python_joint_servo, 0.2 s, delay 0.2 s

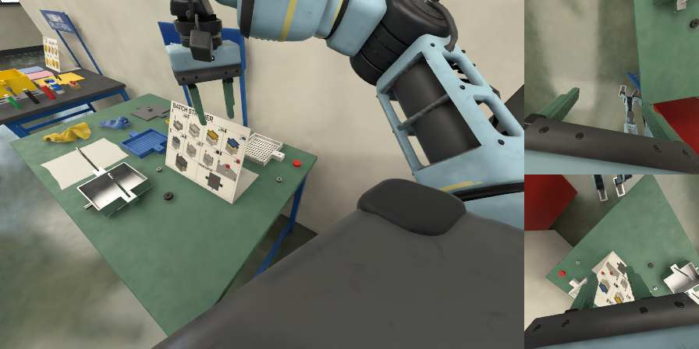R joints 134 29 -90 86 -69 103 -116, 493 -142 405, 1 0 -100, 7 100 0, 50. L joints 1 128 26 104 125 -84 27, 422 386 377, 0 0 -100, 0 -100 0, 110. Torso joints 463. Base. Head -32 46. Camera 146 -42 582, 59 -36 -72, -52 -85 0
right.servo_j([2.347, 0.502, -1.569, 1.508, -1.197, 1.798, -2.021])
right.gripper.move(0.050)
left.servo_j([0.012, 2.233, 0.461, 1.817, 2.189, -1.473, 0.478])
left.gripper.move(0.110)
torso.move(0.463)
base.move(0.000, 0.000, 0.000)
head.move(-0.551, 0.800)

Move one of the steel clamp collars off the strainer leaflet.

right.servo_j([2.316, 0.700, -1.585, 1.605, -1.246, 1.806, -2.080])
left.servo_j([0.009, 2.233, 0.461, 1.817, 2.189, -1.472, 0.478])
